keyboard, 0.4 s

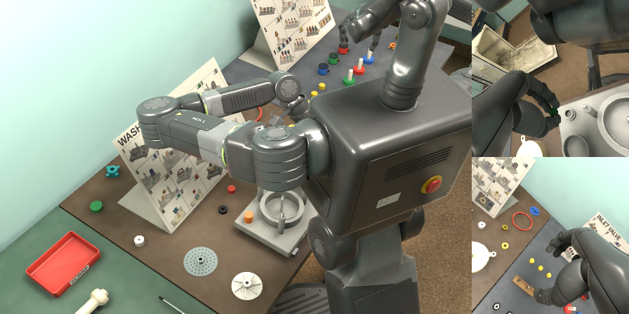R 347 787 1190, 0 100 -1, -90 1 44, 62, tips 15 8 124, 24 85 125, 6 85 125, -9 40 66, -21 39 59. L 209 937 885, 0 100 -1, -92 1 39, 8, tips 16 -36 124, 24 -57 125, 6 -59 125, -10 -43 56, -22 -42 51. Base. Camera 1927, 0 72 69, 100 -1 0

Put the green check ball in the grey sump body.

R> x1 L> d23 f64 w9 e4 x8
